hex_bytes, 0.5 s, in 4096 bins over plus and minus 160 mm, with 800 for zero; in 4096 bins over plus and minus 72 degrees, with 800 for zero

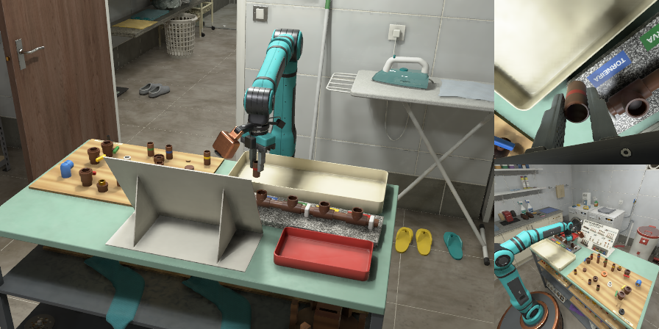R 45 833 1616, -1 100 0, 70 1 -71, 24. Base. Camera 1811, 1 46 89, 100 -2 0

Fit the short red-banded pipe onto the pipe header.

98BDC17998018007F2FFF800800800
